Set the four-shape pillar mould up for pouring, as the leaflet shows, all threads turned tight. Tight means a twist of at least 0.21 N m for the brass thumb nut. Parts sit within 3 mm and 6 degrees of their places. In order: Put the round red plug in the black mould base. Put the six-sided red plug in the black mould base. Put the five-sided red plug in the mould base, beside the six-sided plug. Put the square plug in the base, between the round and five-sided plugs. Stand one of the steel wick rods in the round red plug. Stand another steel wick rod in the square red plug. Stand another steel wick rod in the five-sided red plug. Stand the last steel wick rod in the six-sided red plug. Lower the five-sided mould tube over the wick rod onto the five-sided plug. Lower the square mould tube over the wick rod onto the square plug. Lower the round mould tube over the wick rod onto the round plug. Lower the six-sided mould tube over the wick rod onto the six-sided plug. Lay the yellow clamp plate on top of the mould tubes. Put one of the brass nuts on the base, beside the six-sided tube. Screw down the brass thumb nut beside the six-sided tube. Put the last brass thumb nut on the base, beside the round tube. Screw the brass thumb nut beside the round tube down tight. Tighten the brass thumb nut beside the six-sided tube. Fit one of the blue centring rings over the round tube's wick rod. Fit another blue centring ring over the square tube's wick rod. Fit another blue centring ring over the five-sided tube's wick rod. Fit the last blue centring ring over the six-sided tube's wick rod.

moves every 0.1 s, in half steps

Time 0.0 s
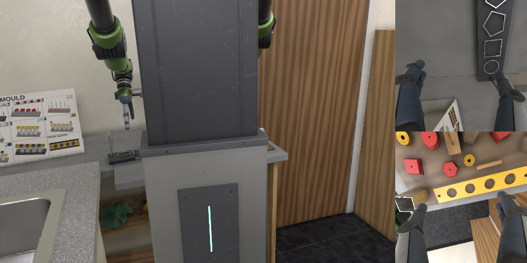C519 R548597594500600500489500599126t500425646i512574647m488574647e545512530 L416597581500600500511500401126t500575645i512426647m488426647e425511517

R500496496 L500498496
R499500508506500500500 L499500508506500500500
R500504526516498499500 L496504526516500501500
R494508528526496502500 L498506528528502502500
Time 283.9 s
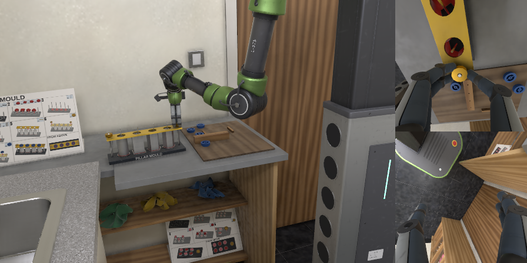C519 R636618526480595523427469561126t500425646i512574647m488574647e696545465 L469600573500600500502500600019t500518644i512483646m488482646e532562499

L502498496500570500500
L502498496500572500500
L502498496500572500500
L502498496500568500500
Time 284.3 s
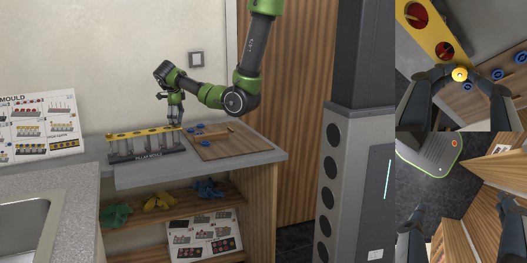C519 R636618526480595523427469561126t500425646i512574647m488574647e696545465 L470600572499600500541500591018t500518644i512483646m488482646e528560502

L500498496500548498500
L500498498500528498500
hold
hold
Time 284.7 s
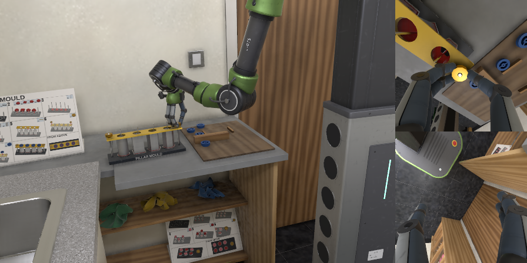C519 R636618526480595523427469561126t500425646i512574647m488574647e696545465 L470600572500600500559500581018t500518644i512482646m488483645e525559504

hold
Lt500483493i500514495m500512496
Lt500494498i500505499m500504499
Lt500501500i500499500m500499500
Lt500502500i500498500m500498500
Lt500503500i500497500m500497500
L500498498t500503500i500497500m500497500
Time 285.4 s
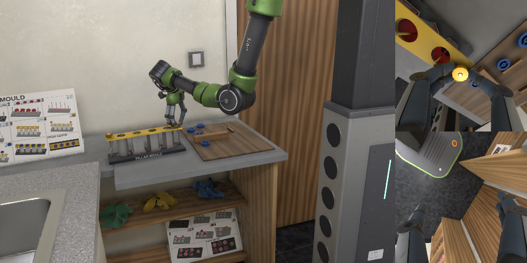C519 R636618526480595523427469561126t500425646i512574647m488574647e696545465 L470600572500600500560500580024t500521645i512480646m488480646e524559504

Lm500497500
hold
Lt500501500i500498500
Lt500502500m500498500
hold
L500496498i500499500
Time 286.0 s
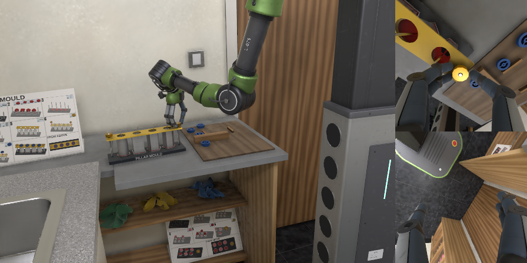C519 R636618526480595523427469561126t500425646i512574647m488574647e696545465 L470599572500600500560500580031t500525645i512476646m488476646e524559504

hold
hold
hold
L500498498500456500500
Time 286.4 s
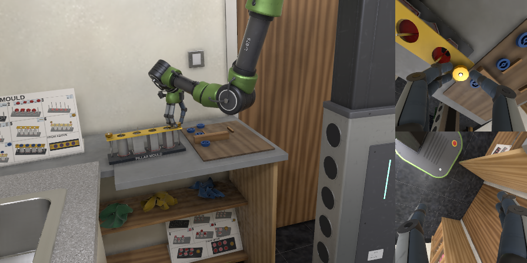C519 R636618526480595523427469561126t500425646i512574647m488574647e696545465 L469599572500600500559500580032t500525645i512476646m488476646e524559504

L500498500500412500500
L500500498500374500500
L500498498500364502500
L500498498502360502500
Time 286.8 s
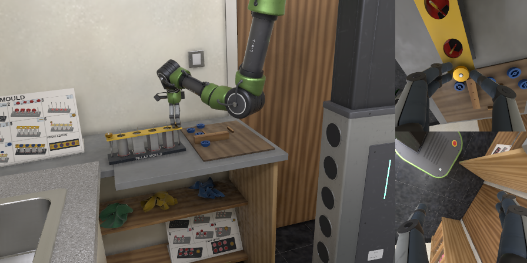C519 R636618526480595523427469561126t500425646i512574647m488574647e696545465 L469599572501600499507501600032t500525645i512476646m488476646e531561500

L500496500502368502500t500501500
L500498502504404502500
L498498502502446502500
hold
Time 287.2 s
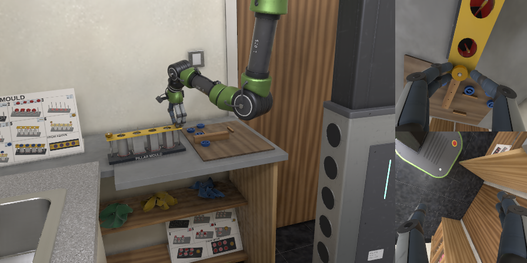C519 R636618526480595523427469561126t500425646i512574647m488574647e696545465 L469599572500600500449500586033t500526645i512476646m488476646e536562497

hold
hold
hold
L502498498t500496500i500504500m500504500
L504500498
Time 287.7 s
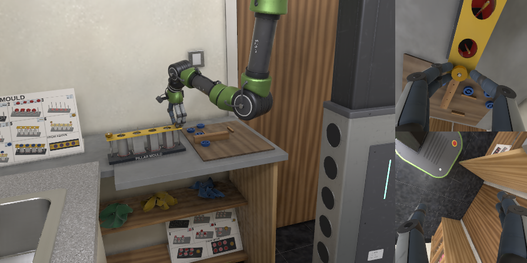C519 R636618526480595523427469561126t500425646i512574647m488574647e696545465 L469599572500600500448500585030t500524645i512477646m488478646e536562497

Li500504500
Lt500496500i500504500m500504500
Li500504500
L500498498500504500500t500499500i500504500m500500501
L502498498500518500500t500497499i500503499m500503499
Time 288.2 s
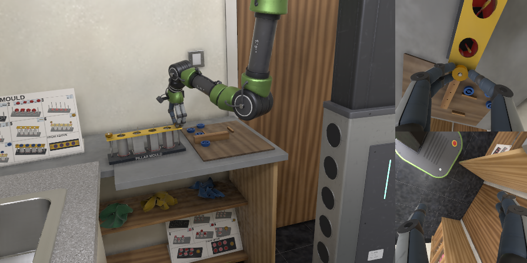C519 R636618526480595523427469561126t500425646i512574647m488574647e696545465 L469599572500600500448500585024t500521645i512481647m488480647e536562496

L502500498500534500500t500487495i500510496m500510496
L502500500500546500500t500483493i500512495m500513495
L502498500500550500500m500511497
L500498498502538500500t500483493i500514495m500511496
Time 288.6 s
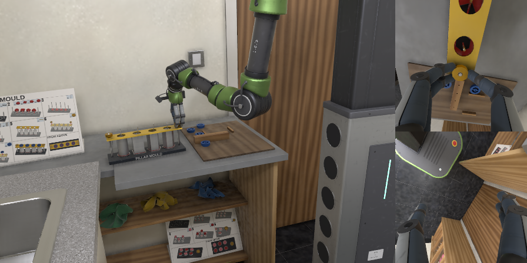C519 R636618526480595523427469561126t500425646i512574647m488574647e696545465 L469599572500600499467501594020t500519644i512481646m488483645e535562497

L500498498t500481492i500517493m500513495
Lt500480491i500519492m500514494
Lm500514495
Li500519493
hold
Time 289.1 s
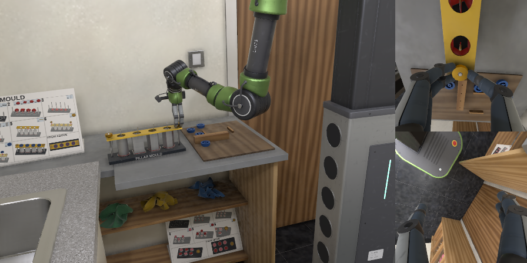C519 R636618526480595523427469561126t500425646i512574647m488574647e696545465 L469599572500600500476500597019t500518644i512482646m488483645e535562497

L500498498500512500500
L500498498500534500500
L500498498500542500500
L500498498500534500500
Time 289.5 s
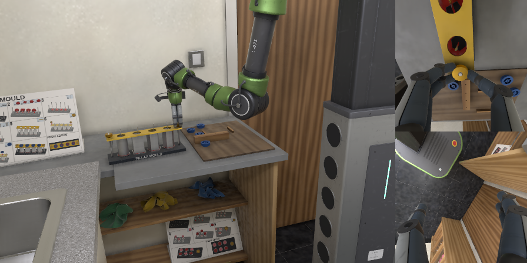C519 R636618526480595523427469561126t500425646i512574647m488574647e696545465 L469600572500600500491500600019t500518644i512482646m488484645e534562498

hold
hold
hold
hold
L500498498500524500500
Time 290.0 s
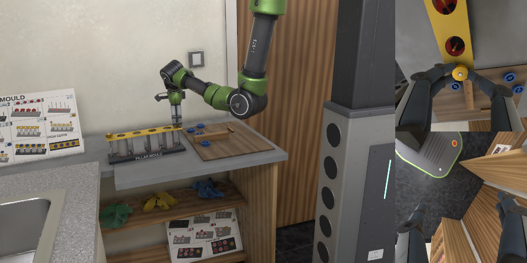C519 R636618526480595523427469561126t500425646i512574647m488574647e696545465 L470599572500600500496500600019t500518644i512482646m488484645e533562498

L500498498502542500500
L500496498502542500500
L500496498502528500500
hold
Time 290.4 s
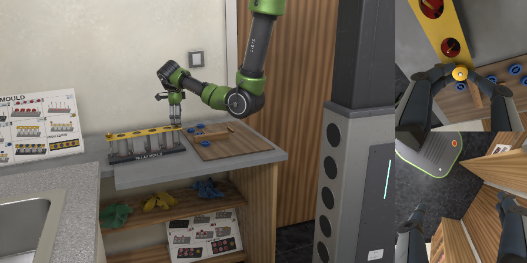C519 R636618526480595523427469561126t500425646i512574647m488574647e696545465 L470599572500600500513500599019t500518644i512482646m488484645e531561499

hold
hold
hold
L500498498500524500500
L500498498500542500500
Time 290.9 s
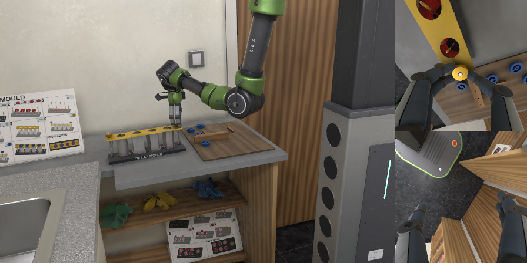C519 R636618526480595523427469561126t500425646i512574647m488574647e696545465 L470599572500600500518500598018t500518644i512482646m488484645e530561500

L500498498500542500500
hold
hold
hold
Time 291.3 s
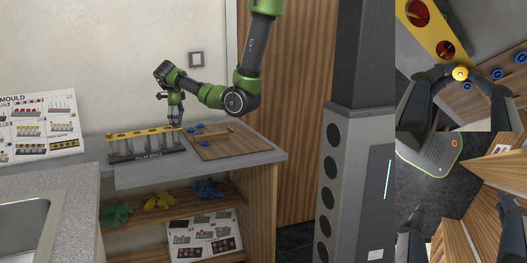C519 R636618526480595523427469561126t500425646i512574647m488574647e696545465 L470599572500600500535500594018t500518644i512482646m488484645e528561501

hold
L500498498500524500500
L500498498500544500500
L500498498500544500500
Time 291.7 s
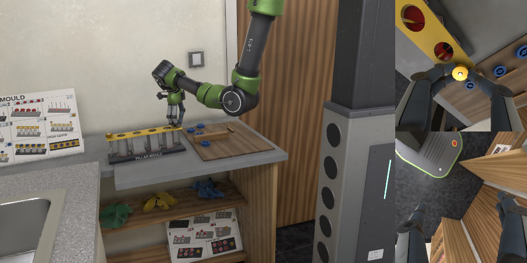C519 R636618526480595523427469561126t500425646i512574647m488574647e696545465 L470600572500600500544500590018t500518644i512482646m488484645e527560502

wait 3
Lt500481492i500520492m500512495
hold
Lt500490497i500510497m500506498
L500496500t500499500i500500501m500501500
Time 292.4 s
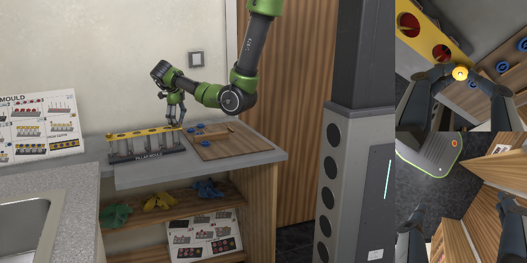C519 R636618526480595523427469561126t500425646i512574647m488574647e696545465 L470599572500600499554500584019t500518644i512482646m488484645e526560503

Lt500501500i500499500m500498500
Lt500502500i500498500m500497500
Lt500503499i500498499m500497499
hold
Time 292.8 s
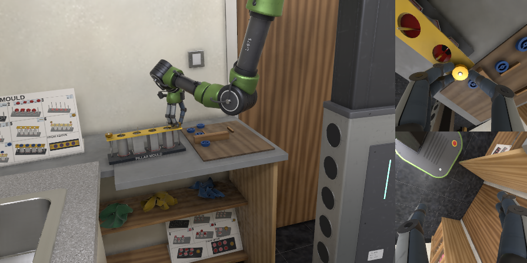C519 R636618526480595523427469561126t500425646i512574647m488574647e696545465 L470599572500600500554500584024t500521644i512479647m488481645e525559503

Lt500501500m500499500
Lt500499500
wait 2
L502498498
L502496498
hold
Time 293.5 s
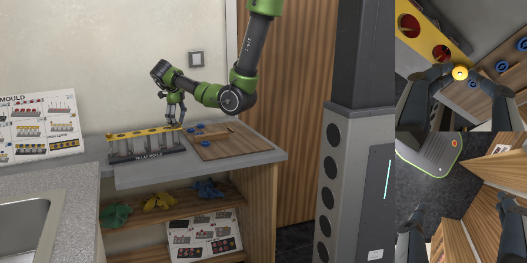C519 R636618526480595523427469561126t500425646i512574647m488574647e696545465 L470599572500600500554500584026t500521644i512478646m488480646e525559503

hold
L500498498
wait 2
L500500498500458500500
L500500498500418500500
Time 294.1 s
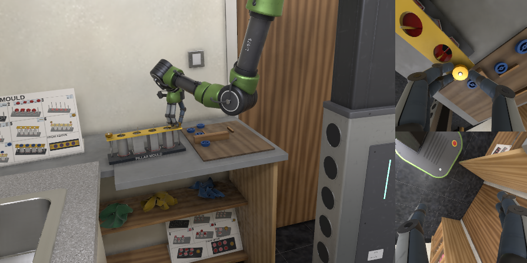C519 R636618526480595523427469561126t500425646i512574647m488574647e696545465 L470599572500600499546500589026t500521644i512478646m488480646e526560503

L500500498500382500500
L498496500502372502500
L498496500502368502500
L498498498502376502500
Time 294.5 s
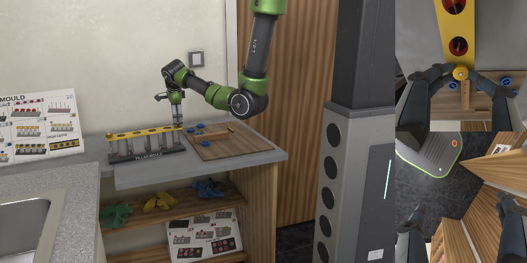C519 R636618526480595523427469561126t500425646i512574647m488574647e696545465 L469599572501600499476501597026t500522644i512478646m488480646e533562498

L500498500502410502500
L500498500502450502500
L500498500
hold
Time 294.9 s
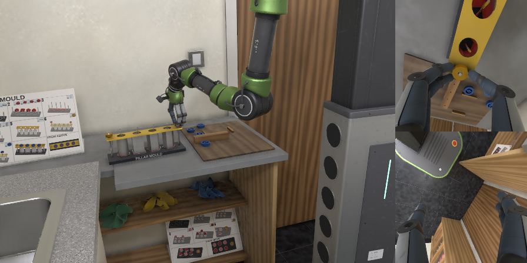C519 R636618526480595523427469561126t500425646i512574647m488574647e696545465 L469599572500600500448500585026t500522644i512478646m488480646e536562496

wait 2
L500500498t500499502i500504501m500503501
L500502498
L500504498t500498501i500504500m500500501
Lt500501500i500506500m500498500
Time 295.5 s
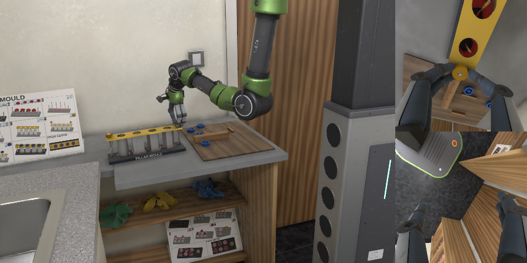C519 R636618526480595523427469561126t500425646i512574647m488574647e696545465 L469599572500600500448500585024t500521646i512480647m488480647e536562496

Lt500492497i500507498m500507498
L500502500500504500500t500483493i500513495m500514495
L500500500500516500500t500481492i500514494m500515495
L502500500500530500500t500484494i500512495m500512496
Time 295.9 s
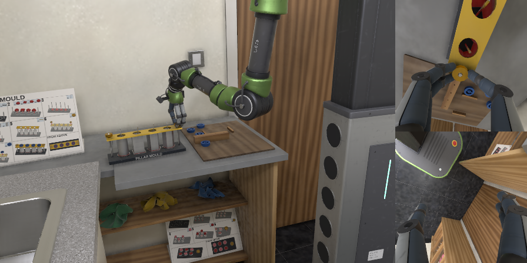C519 R636618526480595523427469561126t500425646i512574647m488574647e696545465 L469599572500600500450500587020t500519644i512482646m488482646e536562496

L502498500500542500500
L502498500500546500500i500513495
L500498500502534500500t500483493i500515494m500513495
L500498500502520500500t500481492i500517493m500515494
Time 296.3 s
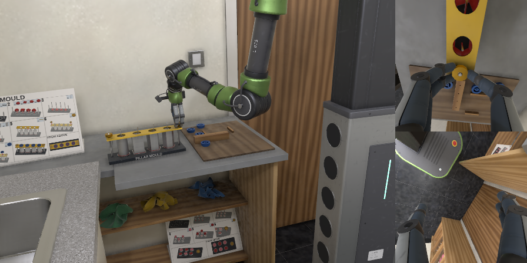C519 R636618526480595523427469561126t500425646i512574647m488574647e696545465 L469599572500600500471500596019t500518644i512482646m488483646e535562497

L500498498t500479491i500519493m500516494
hold
Lt500480491
hold
L500498498500512500500
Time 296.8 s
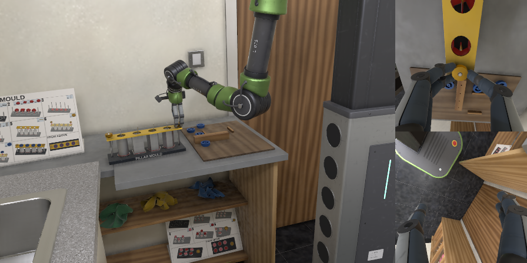C519 R636618526480595523427469561126t500425646i512574647m488574647e696545465 L469599572500600500473500596018t500518644i512482646m488483646e535562497

L500498498500532500500
L500498498500540500500
hold
hold
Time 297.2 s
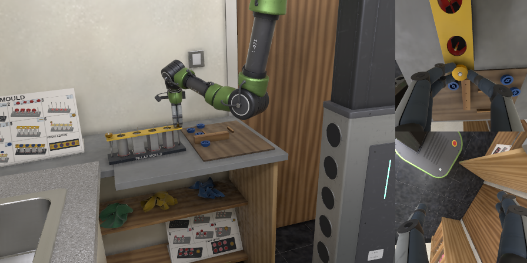C519 R636618526480595523427469561126t500425646i512574647m488574647e696545465 L470599572500600500490500599018t500518644i512482646m488484646e534562498

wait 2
Lt500485494i500515495m500512496
Lt500495499i500505499m500504499
Lt500501500i500499500m500499500
Lt500502500i500498500m500498500
Lt500503500i500497500m500497500
Lt500503500i500497500m500497500
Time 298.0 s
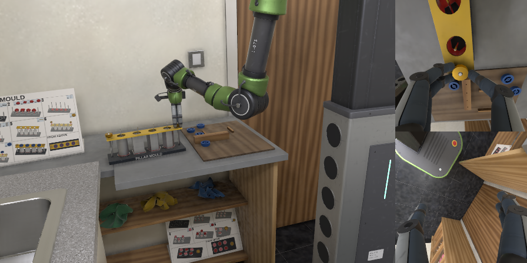C519 R636618526480595523427469561126t500425646i512574647m488574647e696545465 L469599572500600500491500600024t500521644i512479647m488481646e533562498

hold
Lt500500499m500498500
Lm500499499
Lt500499500
L502498500
L502496500
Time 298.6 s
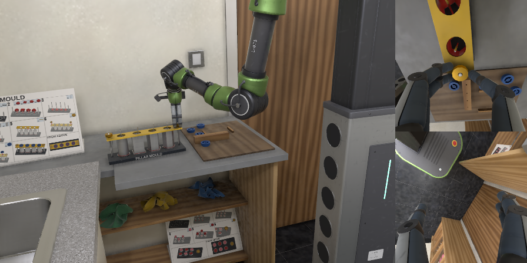C519 R636618526480595523427469561126t500425646i512574647m488574647e696545465 L469599572500600500491500600027t500522644i512477647m488478645e533562498

hold
hold
hold
L500480498t500504500i500496500m500496501
L502464502500502500500t500513501i500488500m500488501
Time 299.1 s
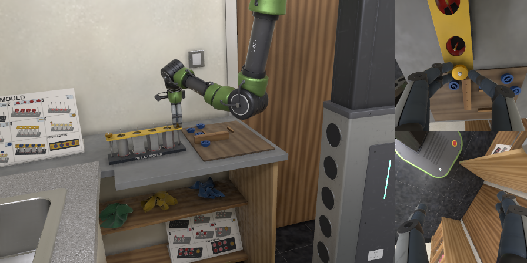C519 R636618526480595523427469561126t500425646i512574647m488574647e696545465 L469599572500600500491500600029t500522644i512476647m488478645e533562498

L510452525502508500500m500488501
L520456554502516500500t500509501
L529480587500524500500t500504500
L535506605498530500500t500502500m500498500
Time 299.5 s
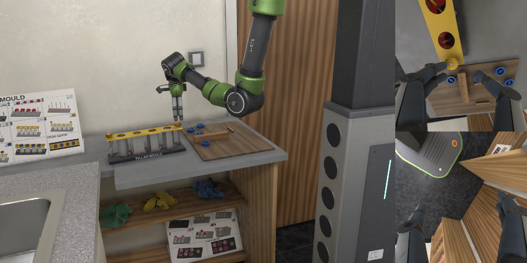C519 R636618526480595523427469561126t500425646i512574647m488574647e696545465 L472592579500600501498499600052t500535645i512465647m488466646e530561503

L539532614498534500500
L539548614498536502500t500501500
L537560609500538502500
L534568603502536500500
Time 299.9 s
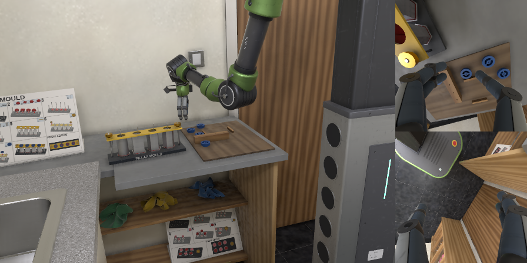C519 R636618526480595523427469561126t500425646i512574647m488574647e696545465 L478599598499600498518502598053t500536645i512465647m488466646e526557513

L528574597504528500500
L523574590504518498500
L516564576
L511550559
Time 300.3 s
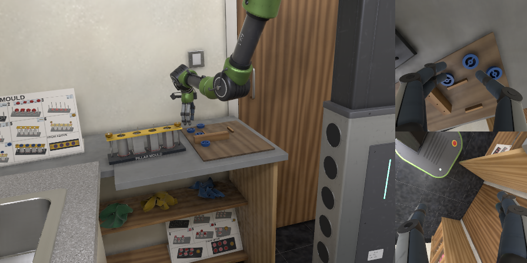C519 R636618526480595523427469561126t500425646i512574647m488574647e696545465 L482611614500600499531501595054t500536645i512465647m488466646e522552524

L505532535502502500500
hold
hold
hold
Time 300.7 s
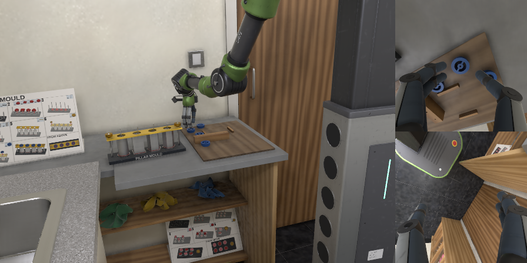C519 R636618526480595523427469561126t500425646i512574647m488574647e696545465 L482615618500600500532500595054t500536645i512465647m488466646e521550528

hold
hold
L498514498t500498500i500502500m500501500
L496530498t500492499i500506499m500506499
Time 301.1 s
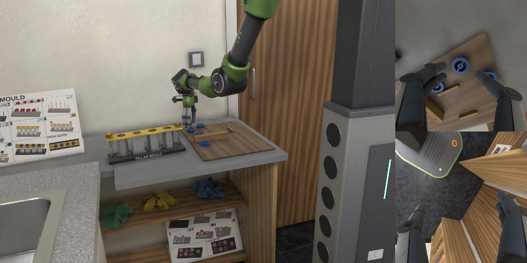C519 R636618526480595523427469561126t500425646i512574647m488574647e696545465 L482615618500600500532500595053t500536645i512465647m488466646e521550528

L496540498t500497500i500502500m500502500
L496536498500498500500t500491498i500507498m500507499
L498524498t500502501i500500501m500500501
Lt500502501i500500501
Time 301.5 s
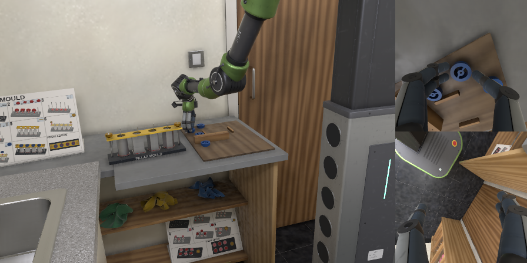C519 R636618526480595523427469561126t500425646i512574647m488574647e696545465 L481621618500600500532500595041t500529644i512471646m488471646e520549529

Li500498501
Lm500499500
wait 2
Lt500495500i500506500m500505500
hold
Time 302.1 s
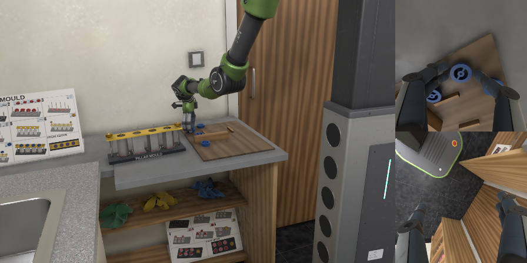C519 R636618526480595523427469561126t500425646i512574647m488574647e696545465 L481622618500600500531500595045t500531646i512470647m488470647e520549529

Lt500495500i500506500m500505500
Lt500495500i500506500m500505500
Lt500495500i500506500m500505500
Lt500499500i500502500m500501500
Lt500495499i500504499m500503499
Lt500490497i500507498m500507498
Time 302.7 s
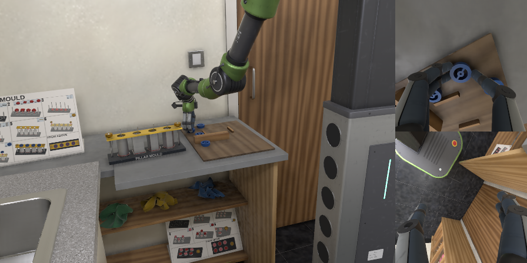C519 R636618526480595523427469561126t500425646i512574647m488574647e696545465 L481622618500600500531500595034t500527646i512476647m488474647e520549529

Lt500486495i500510496m500510497
hold
Li500511497m500511497
hold
